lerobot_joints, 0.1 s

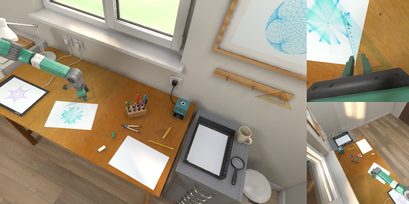R joints 50 -46 -58 98 -35 -71 144, 187 309 813, 3 8 -100, -72 69 3, 22. Torso joints 428. Base. Camera 861 -249 1826, -19 58 -79, 91 41 8
{"j1.pos": 49.8, "j2.pos": -45.9, "j3.pos": -58.1, "j4.pos": 98.1, "j5.pos": -35.1, "j6.pos": -71.5, "j7.pos": 143.6, "grip.pos": 20, "t1.pos": 427.8, "forward.pos": 0.0, "left.pos": 0.0, "turn_left.pos": 0.0}

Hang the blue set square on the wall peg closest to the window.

{"j1.pos": 50.6, "j2.pos": -43.1, "j3.pos": -60.7, "j4.pos": 103.8, "j5.pos": -19.9, "j6.pos": -73.9, "j7.pos": 131.1, "grip.pos": 17, "t1.pos": 428.1, "forward.pos": -0.2, "left.pos": 0.0, "turn_left.pos": 0.0}
